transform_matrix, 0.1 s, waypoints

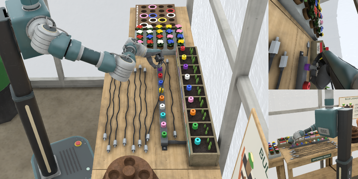R 643 -74 56, 32 -55 -77, 90 44 6, 3, tips 15 35 106, 19 59 109, 7 45 62, -10 44 55, -22 42 51. Base. Camera -40 -1353 1192, 28 69 -67, 92 -40 -3
matrix: -0.306 0.896 0.323 0.643 0.708 0.441 -0.552 -0.074 -0.637 0.059 -0.769 0.056; gripper: 0.003; thumb: 0.015 0.035 0.106; index: 0.019 0.059 0.109; middle: 0.007 0.045 0.062; ring: -0.010 0.044 0.055; little: -0.022 0.042 0.051
base: 0.000 0.000 0.000

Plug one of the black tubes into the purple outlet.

matrix: -0.310 0.894 0.323 0.638 0.708 0.444 -0.549 -0.074 -0.634 0.058 -0.771 0.039; gripper: 0.000; thumb: 0.019 0.050 0.098; index: 0.021 0.043 0.100; middle: 0.007 0.045 0.063; ring: -0.010 0.043 0.056
